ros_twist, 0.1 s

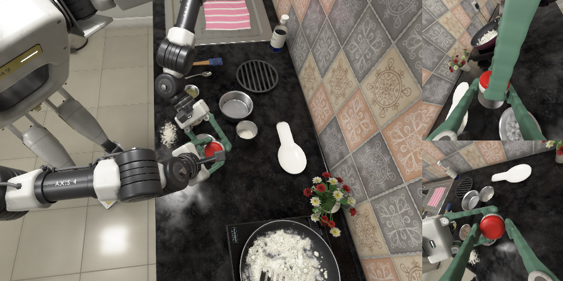R 664 224 1056, -3 69 -72, 88 -33 -35, 60. L 666 250 1027, 84 -13 -52, -48 -64 -60, 58. Camera 848 -36 1761, -27 37 -89, 78 62 2

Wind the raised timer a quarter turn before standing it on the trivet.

right_twist: {linear: {x: 0.001, y: -0.002, z: 0.000}, angular: {x: 0.00, y: 0.00, z: 0.00}}
right_gripper: {position: 0.051}
left_twist: {linear: {x: 0.001, y: -0.002, z: 0.000}, angular: {x: 0.00, y: 0.00, z: 0.00}}
left_gripper: {position: 0.049}
